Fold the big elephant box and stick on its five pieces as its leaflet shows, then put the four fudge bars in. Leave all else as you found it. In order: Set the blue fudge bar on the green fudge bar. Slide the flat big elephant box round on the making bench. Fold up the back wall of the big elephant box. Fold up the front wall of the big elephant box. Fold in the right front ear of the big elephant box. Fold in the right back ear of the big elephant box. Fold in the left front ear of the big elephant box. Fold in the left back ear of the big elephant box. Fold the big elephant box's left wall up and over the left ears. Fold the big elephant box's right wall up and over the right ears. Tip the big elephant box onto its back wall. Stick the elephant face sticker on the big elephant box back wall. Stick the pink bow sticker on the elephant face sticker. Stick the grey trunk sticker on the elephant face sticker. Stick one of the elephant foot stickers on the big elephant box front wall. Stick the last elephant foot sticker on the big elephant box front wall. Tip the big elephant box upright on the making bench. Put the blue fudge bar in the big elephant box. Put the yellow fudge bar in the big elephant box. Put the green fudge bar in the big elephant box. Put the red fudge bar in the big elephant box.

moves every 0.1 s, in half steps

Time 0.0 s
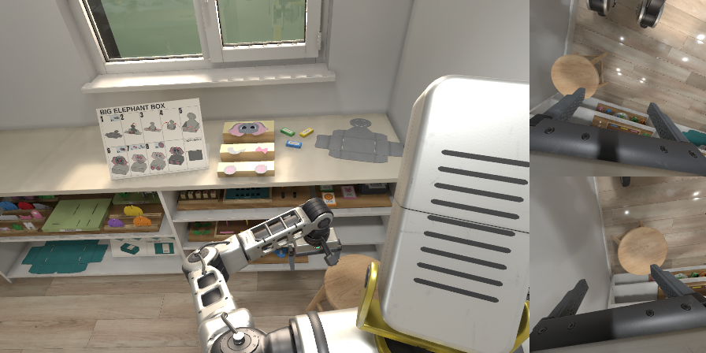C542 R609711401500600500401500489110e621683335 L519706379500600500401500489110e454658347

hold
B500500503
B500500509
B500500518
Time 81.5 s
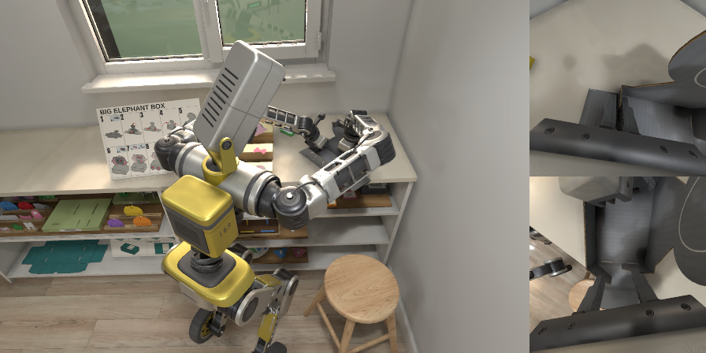C542 R564718505489599509562500578047e566644431 L550726544546579540557509419004e458655514

L499504499
R500510500
L500506497
L498506496499500501500
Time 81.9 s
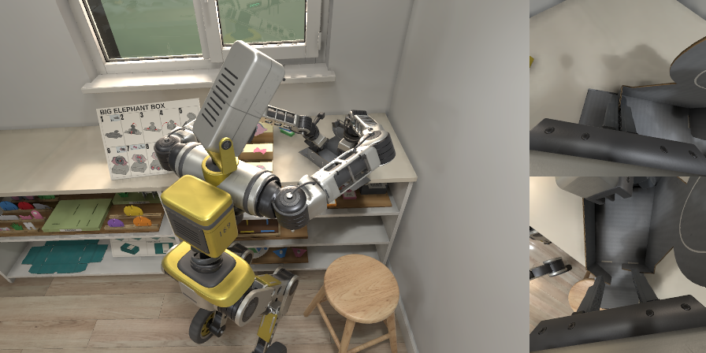C542 R564718505489599509562500578048e566644431 L550726544546579539558506418002e458655514

L488506492501492501500e499486499
L478508488501486501500e503476497
L473508486500482503500e501480499
L471508484500482506500
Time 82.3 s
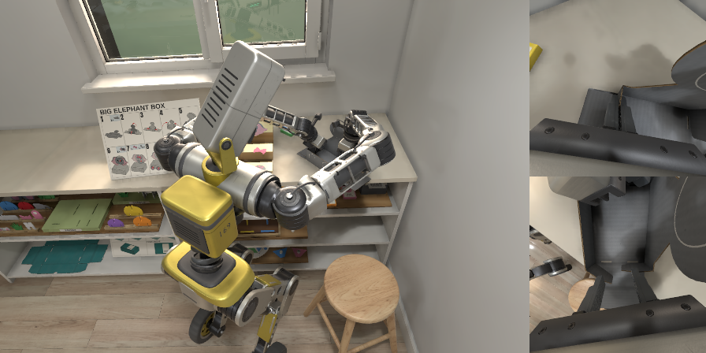C542 R564718505489599509562500579047e566644431 L546726543544579543565505424002e457652514

L471508481500482506500
L471508481500480506500
L472508480500480506500
L475508480502482504500
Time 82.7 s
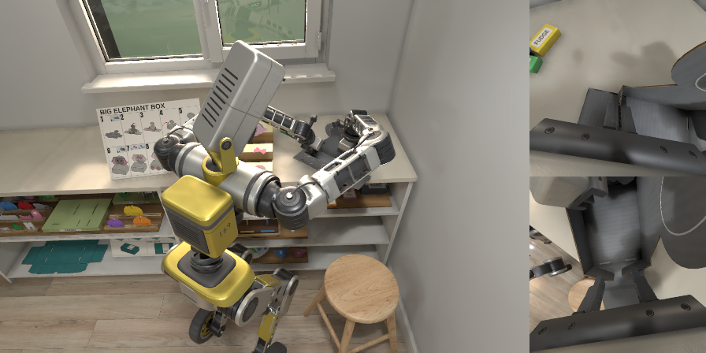C542 R564718505489599509562500579047e566644431 L541726540536579549576505435002e457649514

L484508485
L493508493500498506521
hold
hold
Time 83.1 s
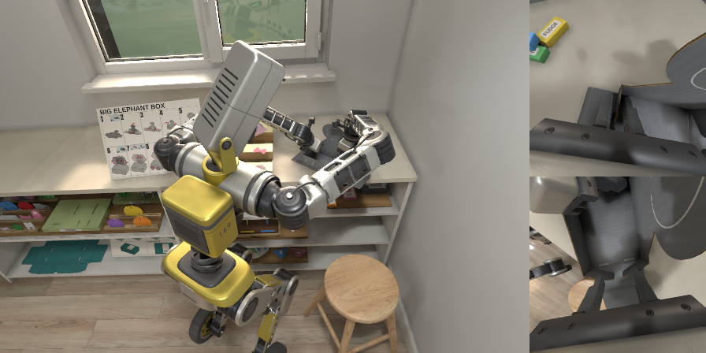C542 R564718505489599509562500578047e566644431 L539726538534579551579506438018e457649514

hold
hold
hold
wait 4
L497478497
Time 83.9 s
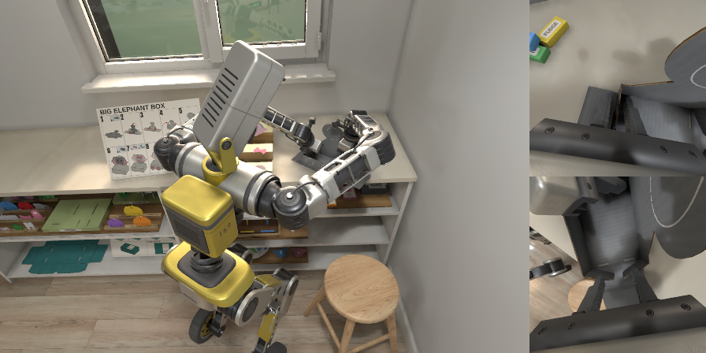C542 R564718505489599509562500578047e566644431 L539727538533580551578507438023e458649514

R499510499500500500505 L493452493
R497508500 L488434492497500500500
R493510502497500500506 L483436492490500502495
R490508505 L470448505473500505500
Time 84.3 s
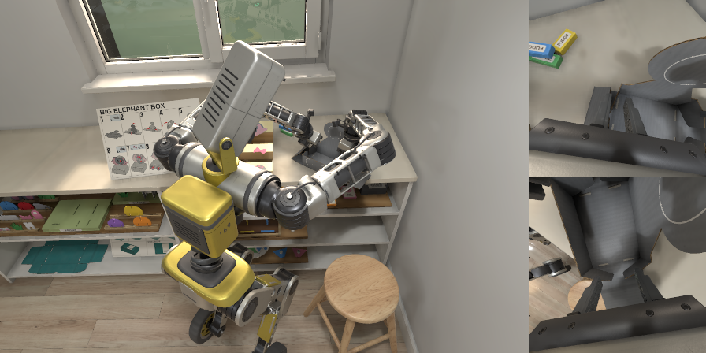C542 R564718506490599509562499578057e566644431 L536715536532581549578506438018e453641515

R488510508 L462464514458504507495
L458474521449506508500
L457482520449506508495
R499510499 L451488523454504506500
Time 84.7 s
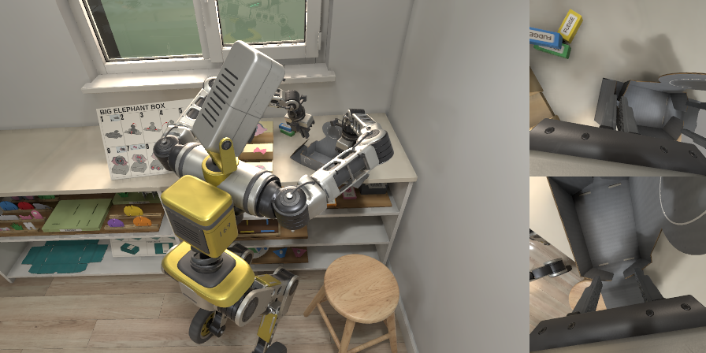C542 R562718507490599509562500578057e565644433 L527708540529594518576489437006e441642522

L446494526462504506494
L443502529478502504500
L450506527
L469506515
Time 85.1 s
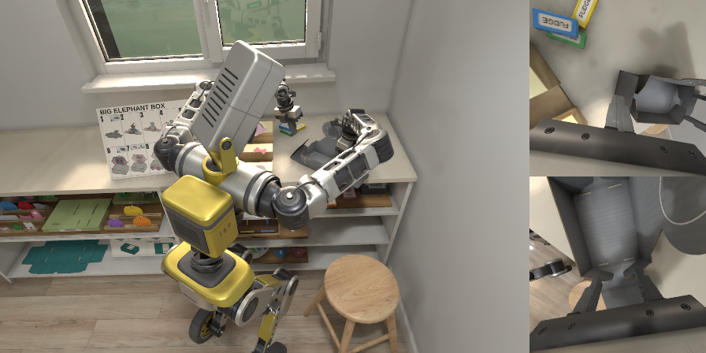C542 R562718507490599509562500578057e565644432 L516707545527596500576479438000e432646525

hold
hold
hold
hold
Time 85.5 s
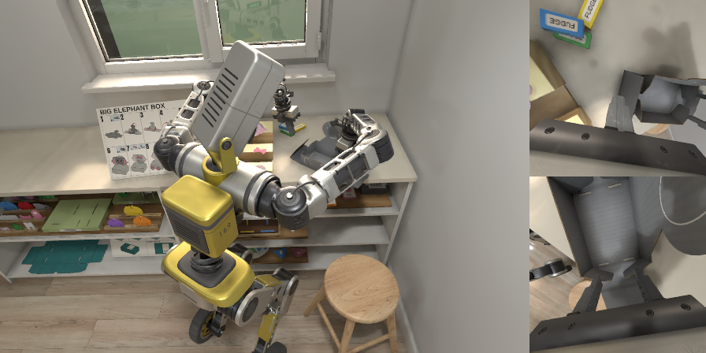C542 R562718507490599509562500578057e565644432 L515708546527596500576479438000e431646526

R493490502503500506500 L508508494504530498518
R488470508509500511495 L517512488510558498537
R477466519521502525500 L518516484511570497500
R466478525528502537510 L518514484511570497518
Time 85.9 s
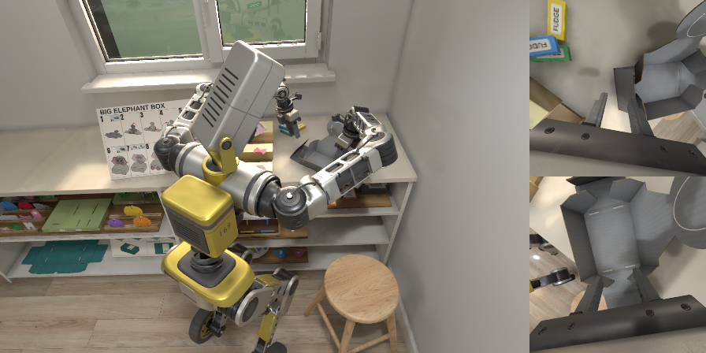C542 R559713509477595519563500578052e567644429 L517710543528596496545483413051e433649526

R460504531528502537500 L516514485510570498500
R456526536522500529522 L518514484510570498518
R457546534515500519500 L516514485511570497500
R466558528509500511500 L516516485511572497519e528510490
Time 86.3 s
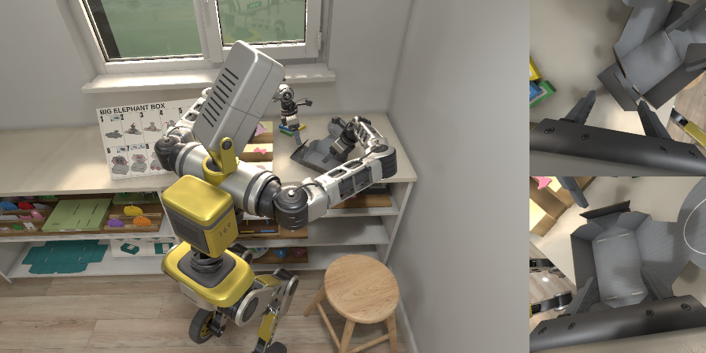C542 R550719516460586532563501578076e569654428 L521713540525596489496490401087e438653524

R479560516 L516514485511570497500
R492556506 L515514484511570497518
R500546500 L515514484513570498500
R500534500 L515514487510566498500
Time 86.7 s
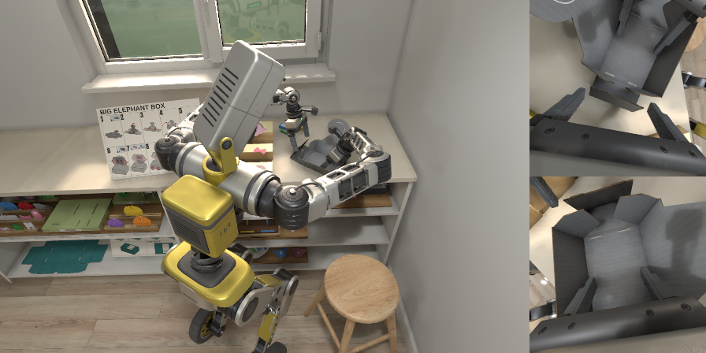C542 R548730518459585533563500578076e568661431 L525716537520597486447498415110e444655522

R500518500 L511508491506542500500
R500514500500500500500 L504504498503516500500
hold
hold
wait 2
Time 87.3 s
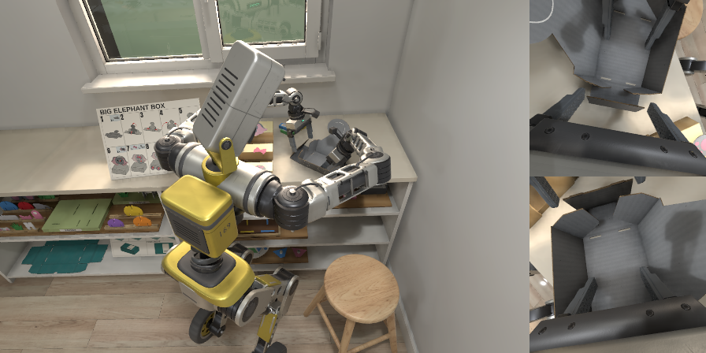C542 R548730518458584534563500578076e568662431 L525717536518597485436500423110e448656520

R501490499499500499503 L493480507
R503464497e505468494 L485462513499496499500
R508432494498500496500 L479462516494474500500
R516420485494500492500 L479476516492452503470
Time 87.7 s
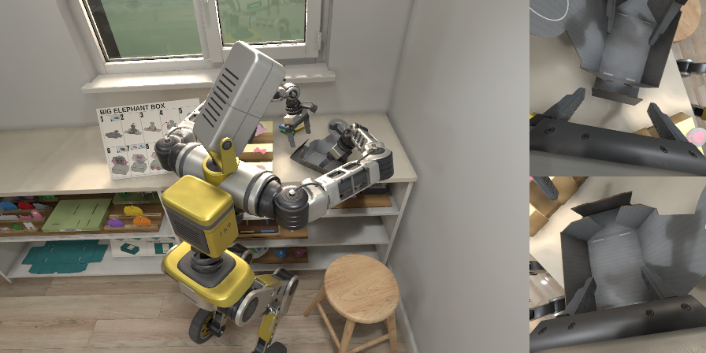C542 R549723517460585533563500578079e568656430 L523711538520597485443499418110e444653522

R532440475484500479500 L484490515489438503500
R545464466472500466514 L486498512487432502460
R551480463466500460500 L485500513487430502464
R550488464469500463515 L485500513487430502460
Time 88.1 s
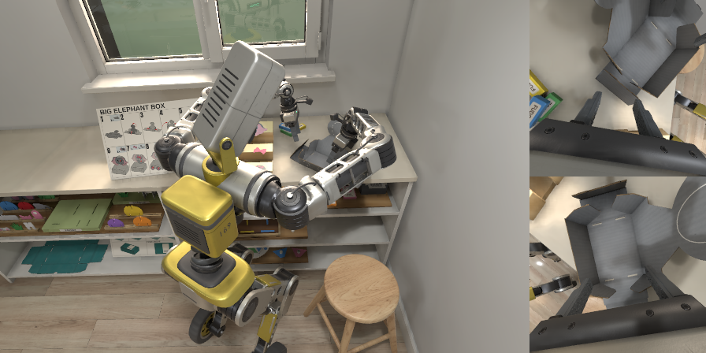C542 R556714512476595520563500578093e566645431 L520710541524596487481491402056e438652524

R532496478481500477500 L485502513487432502464
L486502515487432502470e473486505
R501502499 L486502515487430502500
L485502513487430502500
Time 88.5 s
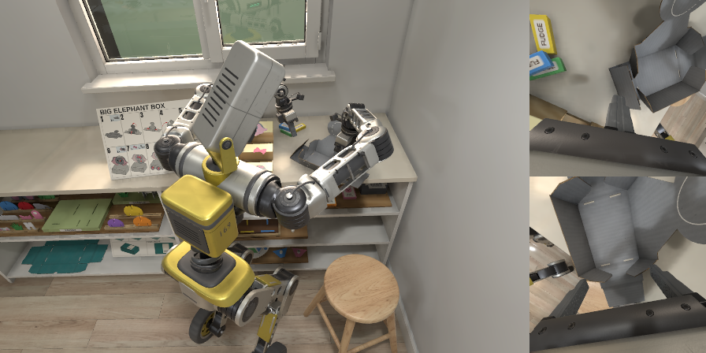C542 R561713508489599509563500578108e564642433 L516710544529595492537481409000e432649526

L485510513487430502500
L488518510486434501500
L495534506486454498500
L501554499487476493500
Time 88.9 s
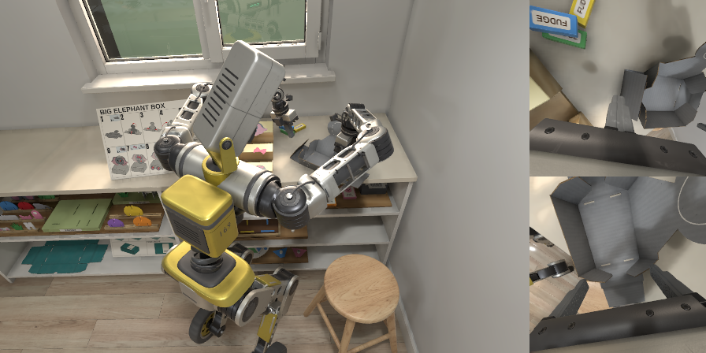C542 R561713508489599509563500578108e564642433 L514714546531595496572474436000e429650527

L508564494490490490500
L510562493493496490500
L510552493497500494500
L510542493
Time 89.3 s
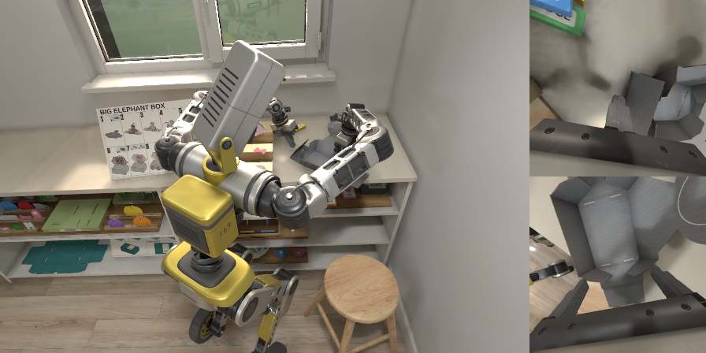C542 R561713508489599509563500578108e564642433 L516726545537593492573466441000e429658527

L507526493
L503510497
hold
hold
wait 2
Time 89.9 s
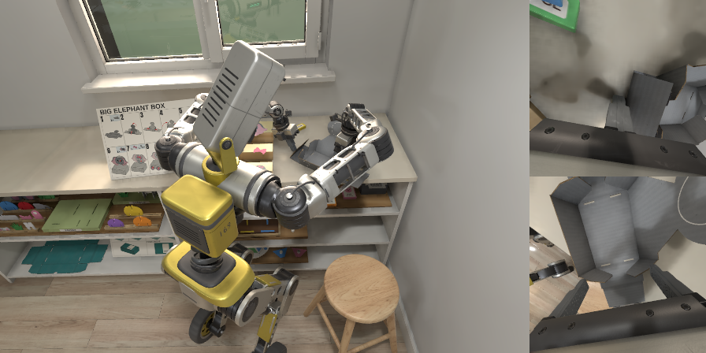C542 R561713508489599509563500578108e564642433 L517730544537593492573466441000e430660527

hold
L500498500
hold
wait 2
R501510499 L494470497493502499500
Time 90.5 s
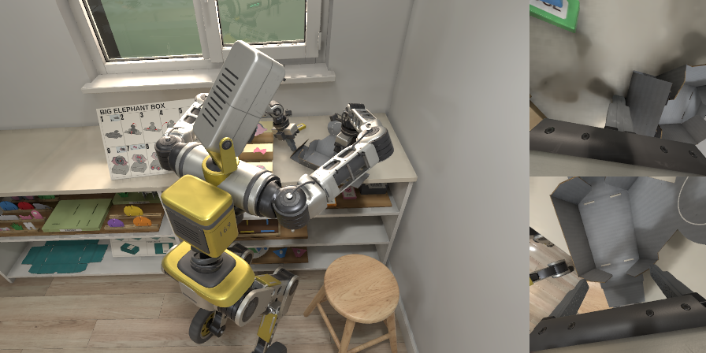C542 R561713508489599509563500578108e564642433 L517729544537593492573466441000e430659527

R504520498 L490438496484504496500
R503524497 L488424495483504495500
R501522499 L491430492484504496540
L512446481489504498540
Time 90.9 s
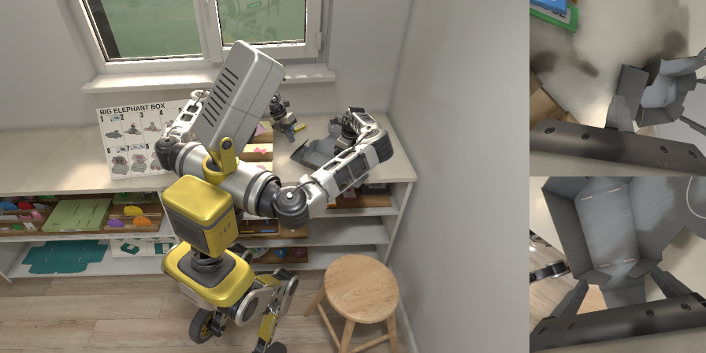C542 R562717507489599509563500578108e565644433 L515715543539590481570458443006e426656528

R501510499500500500485 L531464472494502497540
R499512499 L544476464497500497540
R497512497499500499483 L543476466497500497540e529482492
R497514497499502499500 L534480472497500497535
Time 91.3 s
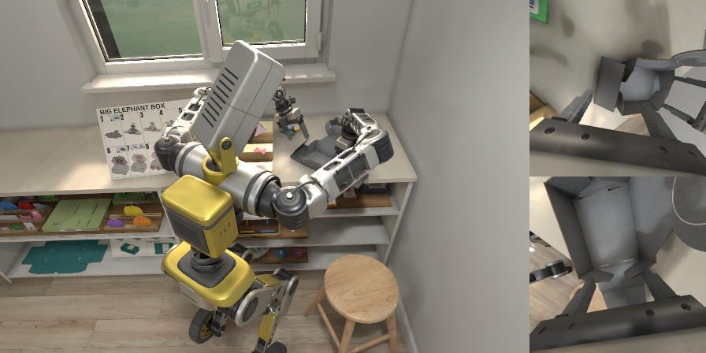C542 R562717507489599510563499577079e565644433 L522709536541589478569454444086e431653526

R496514499500506500488 L526490481
L515514490
L507540495
L501560499
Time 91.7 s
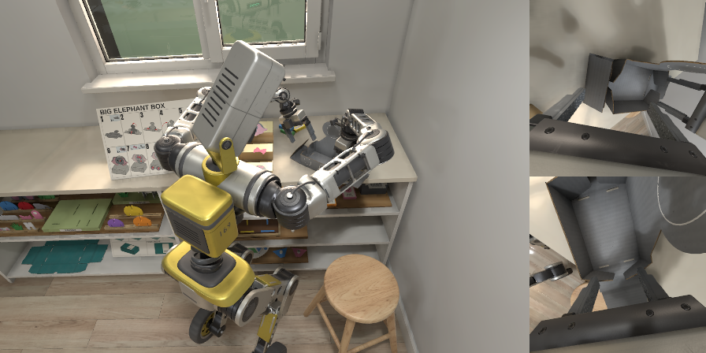C542 R562718507490599510565499576067e565644432 L526711533541588477569453444110e434653526

L504566498
L503558500
L501544499
L500524500
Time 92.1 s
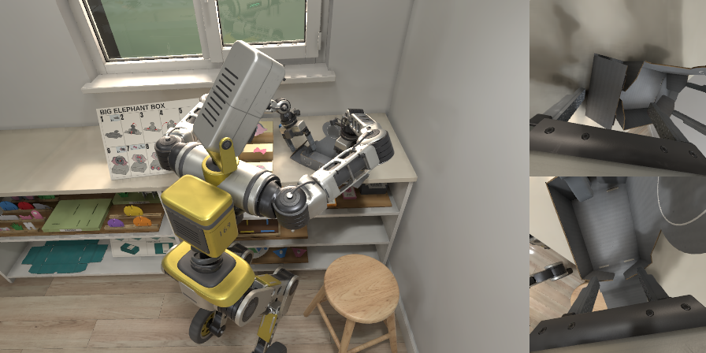C542 R562718507490599510565499576067e565644432 L526723533542588477569453444110e436660525

hold
hold
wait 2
L507500498
L514498497
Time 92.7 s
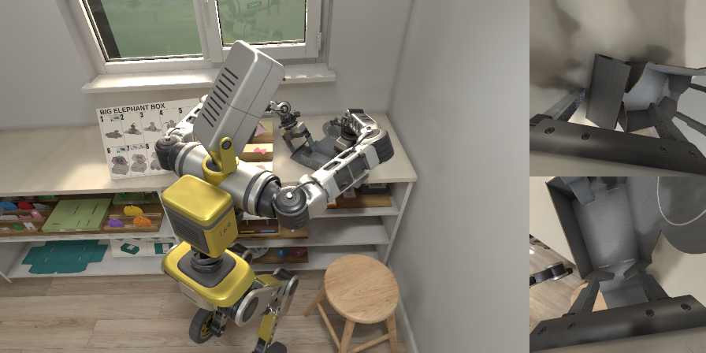C542 R562718507490599510565499576067e565644432 L527724533542588477569453444110e436660525

L514494494
L508490494499502499500
L508484494496502496500
L508480494495500493500
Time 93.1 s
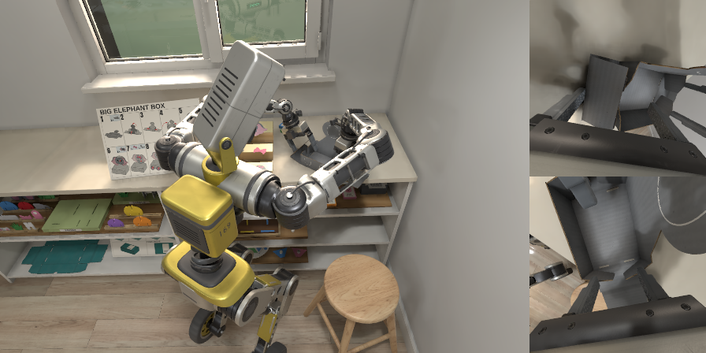C542 R562718507490599510565499576067e565644432 L528722532542588476568452444110e437660525

L508476494494500492500
L508474494491500489500
L510472493488500486500
L510472493488500486500
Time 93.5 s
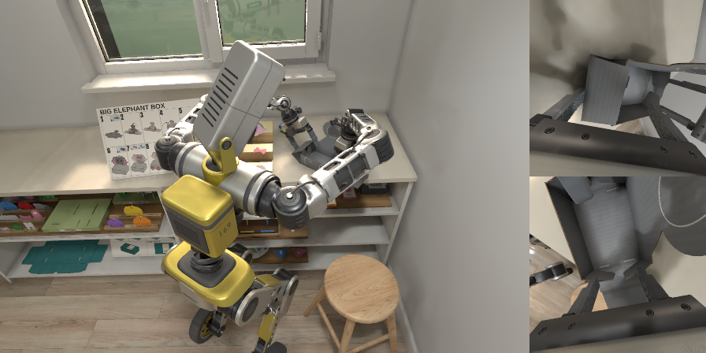C542 R561718507490599510565499576067e565644432 L530716530549583472564444447110e435660526

R499512499 L507484495493500490500
hold
hold
hold
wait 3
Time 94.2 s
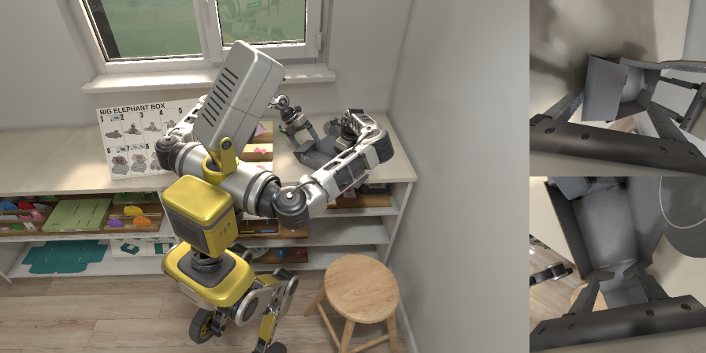C542 R562718507490599510565499576067e565644432 L531714530552580469562440449110e434661526

L501502501
hold
hold
hold
R496514499497496500500 L500498497496500496500
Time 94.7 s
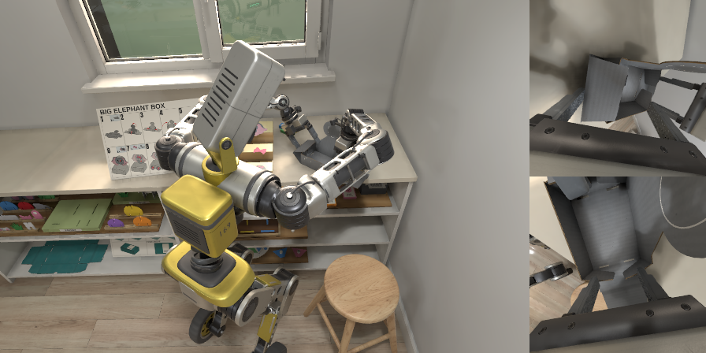C542 R562718507490599510565499576067e565644432 L531714530552580469562440449110e434661526

R494516500497494500488 L498494496491498492494
R493516502499494501500 L499494499491498489500
L500496500491500489488
R497512500 L500502500493500490500
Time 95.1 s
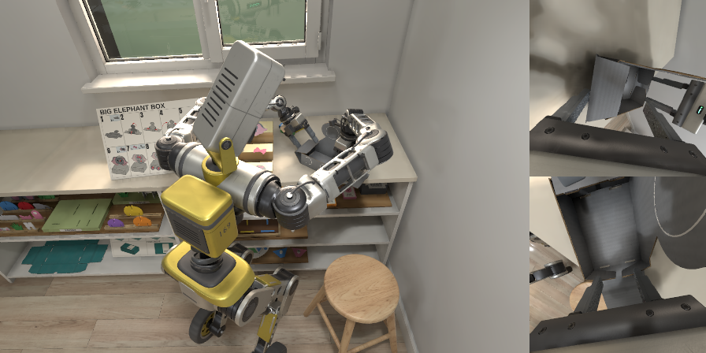C542 R561718507489599509563499578054e565644433 L531713529557575466558434453095e431663526

L499504501493500493486
L500508500494500495500
L500510500496500496486
L500510500
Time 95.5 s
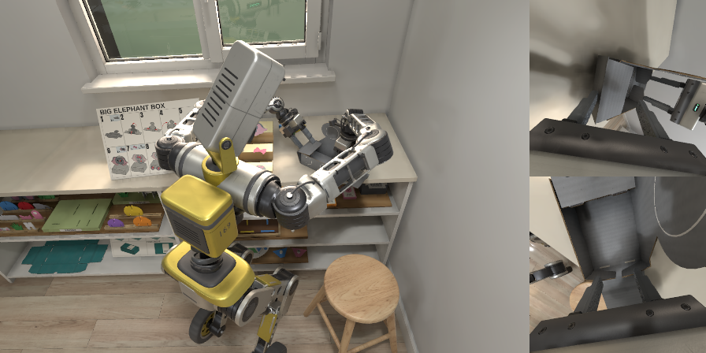C542 R561718507489599509563499578054e565644433 L530714529561570462555429456067e429666527

L499510501499500499489
L501508501
L504508501503498500491
L517508511513490498500
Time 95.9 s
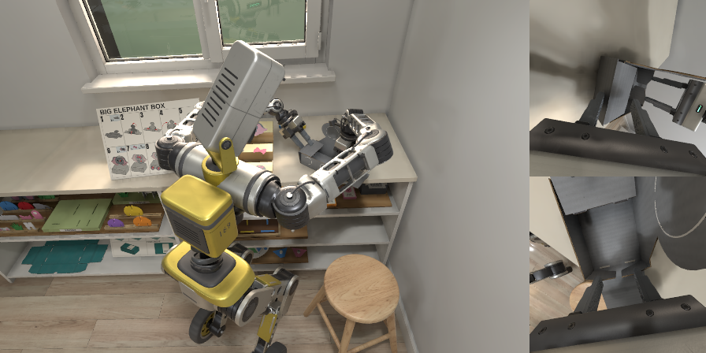C542 R561718507489599509563499578054e565644433 L530716530561570463554428456047e429667526

L526508522525482499493
L523514519534482507500
L515522511537486516500
L512526508539488520500
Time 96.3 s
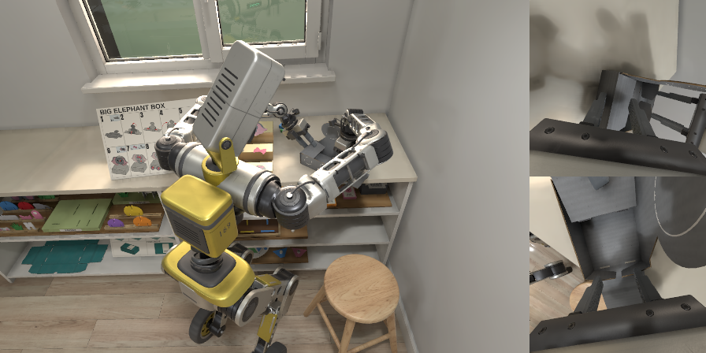C542 R561718508489599510563499578054e565644433 L534719533561578486563442448040e432660526

L510526510539488520500
L512528511539490517500
L510534515540492518500e558458472
L508536518540492518500
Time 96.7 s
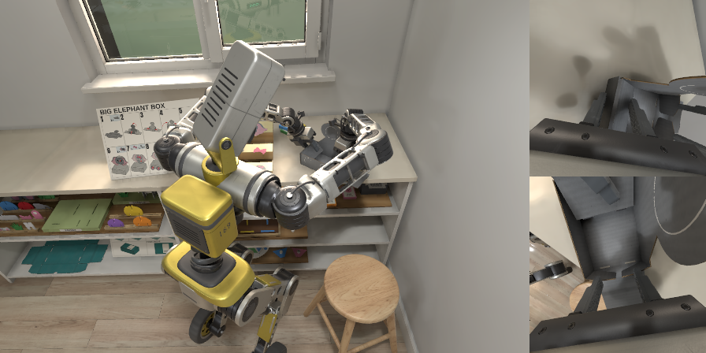C542 R561718508489599510563499578054e565644433 L537724535550586514573468440040e443650522

L509528522540492518496
L505516521540496518500e547498473
L498504520540498518477e535506480
L492498517533498514500e519504488
